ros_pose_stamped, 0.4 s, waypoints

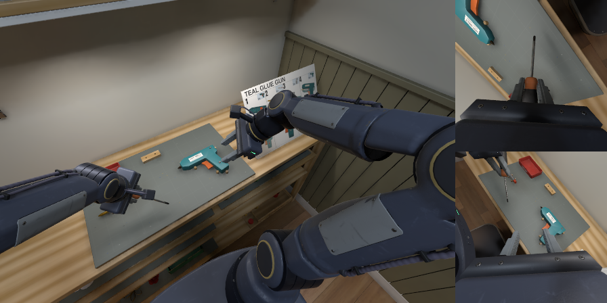R 376 -228 1042, 42 48 -77, 87 -45 19, 50. L 437 60 943, 37 -12 -92, -65 67 -35, 26. Base. Camera 39 -40 1488, 57 -33 -76, -50 -87 0
right_pose: {position: {x: 0.3763, y: -0.2283, z: 1.0423}, orientation: {x: -0.787, y: -0.515, z: -0.327, w: 0.091}}
right_gripper: {position: 0.0497}
left_pose: {position: {x: 0.4365, y: 0.0598, z: 0.9433}, orientation: {x: -0.383, y: 0.902, z: -0.132, w: 0.151}}
left_gripper: {position: 0.0265}
base: {forward: 0.0000, left: 0.0000, turn_left: 0.000}

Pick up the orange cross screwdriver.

right_pose: {position: {x: 0.4018, y: -0.1933, z: 1.0566}, orientation: {x: -0.653, y: -0.705, z: -0.265, w: 0.077}}
left_pose: {position: {x: 0.4516, y: 0.0404, z: 0.9624}, orientation: {x: -0.201, y: 0.929, z: -0.089, w: 0.298}}
left_gripper: {position: 0.0000}
base: {forward: 0.0000, left: -0.0001, turn_left: 0.000}
